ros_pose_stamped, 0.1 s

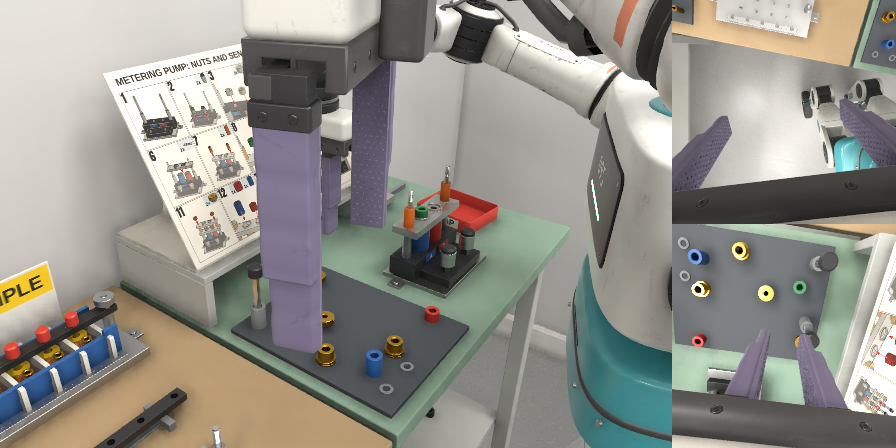R 492 -97 158, -1 0 -100, 95 -33 -1, 33. L 330 320 366, 0 0 -100, 0 -100 0, 128. Base. Camera 240 609 549, 27 -84 -47, -95 -31 0
right_pose: {position: {x: 0.4917, y: -0.0966, z: 0.1583}, orientation: {x: -0.814, y: -0.580, z: 0.006, w: 0.002}}
right_gripper: {position: 0.0328}
left_pose: {position: {x: 0.3299, y: 0.3197, z: 0.3658}, orientation: {x: 1.000, y: -0.001, z: 0.000, w: 0.000}}
left_gripper: {position: 0.1280}
base: {forward: 0.0000, left: 0.0000, turn_left: 0.000}

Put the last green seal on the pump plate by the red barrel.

right_pose: {position: {x: 0.5124, y: -0.0690, z: 0.1263}, orientation: {x: -0.814, y: -0.581, z: -0.001, w: 0.001}}
left_pose: {position: {x: 0.3298, y: 0.3196, z: 0.3658}, orientation: {x: 1.000, y: -0.001, z: 0.000, w: 0.001}}
base: {forward: 0.0000, left: 0.0001, turn_left: 0.000}
